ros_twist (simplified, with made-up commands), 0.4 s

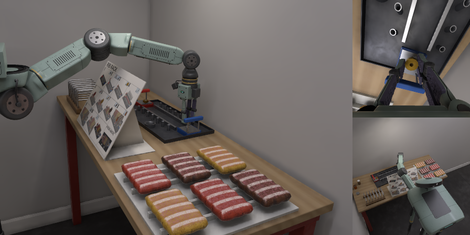R 872 -30 57, 0 0 -100, 91 42 -1, 27. Base. Camera 272 -1135 505, 42 84 -34, 90 -43 5

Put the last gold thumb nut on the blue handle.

twist: {linear: {x: 0.003, y: 0.001, z: -0.002}, angular: {x: 0.00, y: 0.00, z: 0.00}}
gripper: {position: 0.001}
cmd_vel: {linear: {x: 0.000, y: 0.000}, angular: {z: 0.000}}
